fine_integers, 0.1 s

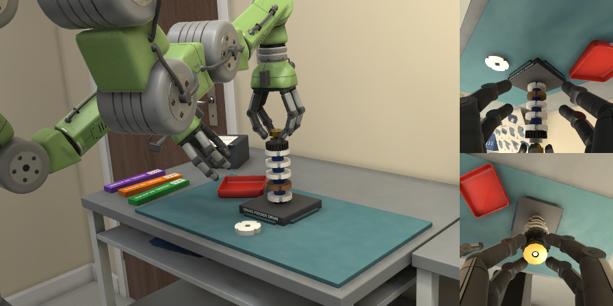R 587 2 1072, 0 0 -100, 29 -96 0, 25, tips 19 -21 147, 18 20 147, -18 20 147, -18 -20 147. L 497 89 1008, 44 -43 -79, 70 71 0, 65, tips 18 41 146, 18 -41 146, -18 -41 146, -18 41 146. Base. Camera -279 -789 1353, 65 71 -27, 72 -69 -7
58700,214,107185,-31050,-4659,-22,2489,1861,-2055,14688,1842,2035,14668,-1842,2045,14698,-1842,-2045,14665,49651,8936,100775,9555,23185,-3283,6549,1843,4077,14629,1842,-4072,14637,-1842,-4071,14638,-1842,4074,14637,0,0,0

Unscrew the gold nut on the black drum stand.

58692,285,107006,-31278,2856,-12,2318,1796,-1976,14663,1842,1935,14668,-1842,2039,14697,-1842,-1989,14648,49679,8939,100763,9557,23182,-3273,6592,1843,4088,14627,1842,-4060,14641,-1842,-4058,14641,-1842,4061,14640,-9,2,1
